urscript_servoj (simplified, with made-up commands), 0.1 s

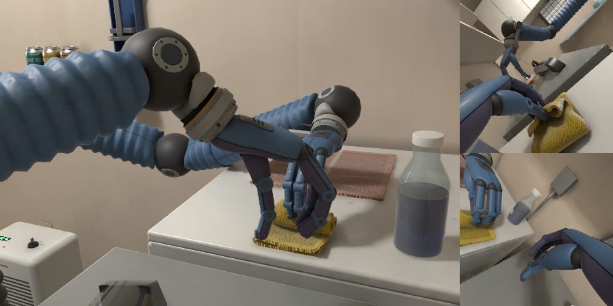R joints 97 25 -78 87 -119 65 -140, 897 33 117, 13 6 -99, 90 42 14, 35, tips 15 17 144, 23 67 142, 6 67 142, -10 68 137. L joints 67 31 -32 71 111 -86 -62, 868 213 45, -1 -50 -87, 1 87 -50, 10, tips 14 -28 144, 24 -53 143, 6 -54 143, -11 -48 138. Torso joints 241. Camera 1053 -430 371, -41 86 -31, 91 42 -5
right: servoj([1.6984, 0.4345, -1.3661, 1.5147, -2.0821, 1.1315, -2.4415])
right: rq_move(179)
right: set_thumb([0.015, 0.017, 0.144])
right: set_index([0.023, 0.067, 0.142])
right: set_middle([0.006, 0.067, 0.142])
right: set_ring([-0.010, 0.068, 0.137])
left: servoj([1.1667, 0.5471, -0.5580, 1.2351, 1.9376, -1.5079, -1.0846])
left: rq_move(232)
left: set_thumb([0.014, -0.028, 0.144])
left: set_index([0.024, -0.053, 0.143])
left: set_middle([0.006, -0.054, 0.143])
left: set_ring([-0.011, -0.048, 0.138])
set_torso([0.241])

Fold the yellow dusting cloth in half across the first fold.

right: servoj([1.7002, 0.4365, -1.3650, 1.5166, -2.0814, 1.1328, -2.4414])
right: set_thumb([0.015, 0.015, 0.145])
right: set_middle([0.006, 0.066, 0.142])
left: servoj([1.1765, 0.5377, -0.5600, 1.2478, 1.9323, -1.5019, -1.0620])
left: rq_move(132)
left: set_thumb([0.015, -0.002, 0.143])
left: set_index([0.023, -0.074, 0.142])
left: set_middle([0.006, -0.076, 0.142])
left: set_ring([-0.011, -0.077, 0.138])
